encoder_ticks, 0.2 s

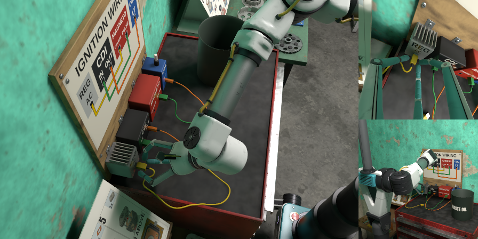R joints 102 -9 -122 75 -120 64 14, 669 148 66, 72 -7 -69, -7 -100 2, 22, tips 0 -36 199, 7 4 199, -7 4 199. Torso joints 487. Camera 457 484 857, 17 -53 -83, -96 -29 -1
3205,1950,660,2907,680,2781,2206,22,0,-36,199,7,4,199,-7,4,199,487

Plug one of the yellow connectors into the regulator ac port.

3166,1907,668,2911,588,2893,2318,22,0,-36,199,7,5,199,-7,4,199,487
